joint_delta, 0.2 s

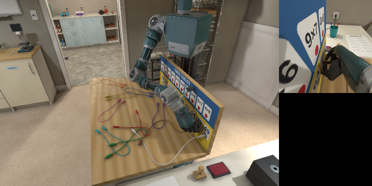R joints 31 6 -74 96 44 -50 35, 296 286 77, -46 37 -81, 64 77 -1, 4, tips 17 33 106, 19 60 107, 7 43 71, -10 40 62, -22 40 55. Torso joints 766. Base. Camera 907 507 689, -58 -60 -55, -70 71 -4

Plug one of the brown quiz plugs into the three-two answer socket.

R500500500499500499500510t501494502i498507501m500500502r500500504l500500501 B500500500
